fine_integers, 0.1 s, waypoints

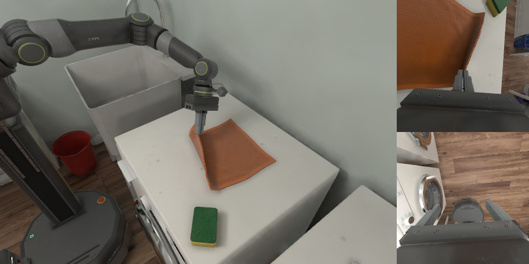R 599 27 99, 0 0 -100, 0 -100 0, 110. L 386 608 70, 32 -39 -86, -5 -92 40, 2. Camera 917 279 627, -63 39 -67, 56 83 -5
59906,2701,9892,31398,-17,-17,11000,38594,60774,7026,26880,260,4596,192

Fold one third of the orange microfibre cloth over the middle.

59903,2674,9898,31408,-11,-8,11000,38548,62673,6897,27245,174,4668,0
